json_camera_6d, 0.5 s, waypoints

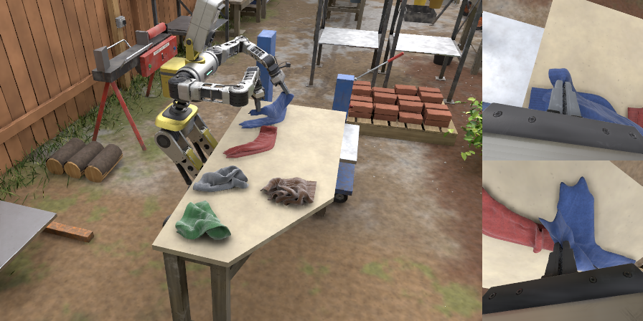R 92 -276 2068, 15 78 60, -38 -52 77, 3. L 267 -398 2249, 55 77 34, -26 54 -80, 3. Base. Camera 1803, 1 -83 -56
{"right": {"position": [0.092, -0.276, 2.068], "rotation": [-0.914, 0.343, -0.217, -0.377, -0.519, 0.767], "gripper": 0.003}, "left": {"position": [0.267, -0.398, 2.249], "rotation": [0.797, -0.351, -0.492, -0.258, 0.538, -0.803], "gripper": 0.003}, "base": [0.000, 0.000, 0.000]}

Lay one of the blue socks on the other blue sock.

{"right": {"position": [0.067, -0.250, 2.111], "rotation": [-0.913, 0.345, -0.218, -0.379, -0.517, 0.767], "gripper": 0.004}, "left": {"position": [0.243, -0.371, 2.291], "rotation": [0.797, -0.352, -0.491, -0.257, 0.539, -0.802], "gripper": 0.004}, "base": [0.000, 0.000, 0.000]}
